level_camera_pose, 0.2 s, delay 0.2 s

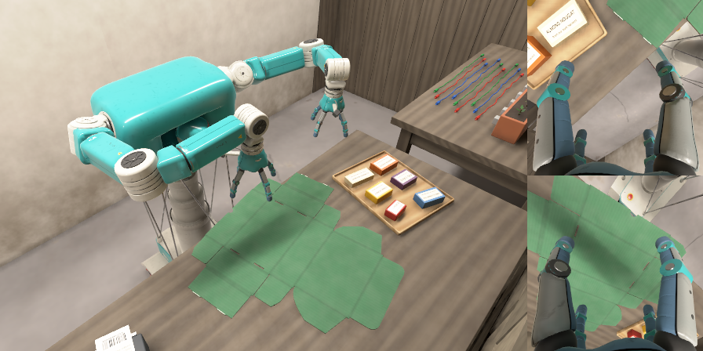R -40 710 746, -1 100 -1, 79 1 61, 126, tips 0 -73 123, 72 0 123, 0 72 123, -72 0 123. L 221 728 1060, -1 100 0, -71 -1 -70, 126, tips 0 73 123, 73 0 123, 0 -73 123, -73 0 123. Base. Camera 1676, -1 67 74, 100 2 0
R490678436499600499579501561126t500500500i500500500m500500500r500500500 L555682515499600500429499430126t500500500i500500500m500500500r500500500 B500500500

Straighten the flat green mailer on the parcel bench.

R486684422495600497600505503126 L547695488491599506437499422126
